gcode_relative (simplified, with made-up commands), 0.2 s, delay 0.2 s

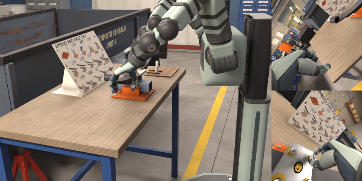R 477 -139 945, 3 -3 -100, 77 -63 4, 9, tips 11 25 104, 13 54 106, 5 38 53, -8 35 47. L 433 380 998, 0 -1 -100, -97 25 0, 40, tips 37 -22 103, 17 -75 105, 6 -75 107, -11 -74 102. Base. Camera 278 1467 1388, 10 -94 -34, -99 -10 -3

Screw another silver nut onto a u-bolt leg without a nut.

T1 G91 G1 X-0.7 Y-0.6 Z2.1 A0.0 B-0.1 C23.7 S14.8
T1 M100 (thumb) -0.8 -6.0 -0.1
T1 M100 (index) -0.4 5.0 0.0
T1 M100 (middle) 0.0 0.0 1.1
T1 M100 (ring) 0.0 0.6 1.0
T2 G91 G1 X-0.2 Y-0.5 Z0.3 A0.0 B0.0 C0.0 S39.9
